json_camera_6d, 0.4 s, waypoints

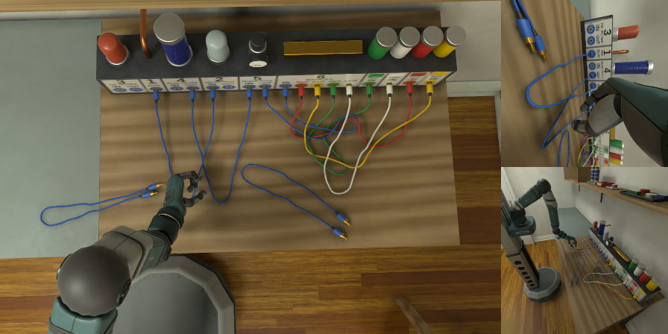R -133 49 1197, 61 -13 78, -29 -96 7, 12, tips 15 27 124, 15 65 125, 7 44 74. Base. Camera 1276, 1 -13 -99
{"arm": {"position": [-0.133, 0.049, 1.197], "rotation": [-0.741, 0.264, 0.617, -0.286, -0.956, 0.066], "gripper": 0.012, "thumb": [0.015, 0.027, 0.124], "index": [0.015, 0.065, 0.125], "middle": [0.007, 0.044, 0.074]}, "base": [0.000, 0.000, 0.000]}

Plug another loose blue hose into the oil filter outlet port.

{"arm": {"position": [-0.231, 0.046, 1.197], "rotation": [-0.794, 0.355, 0.494, -0.373, -0.925, 0.064], "gripper": 0.003, "thumb": [0.015, 0.032, 0.124], "index": [0.016, 0.057, 0.125], "middle": [0.007, 0.044, 0.074]}, "base": [0.000, 0.000, 0.000]}
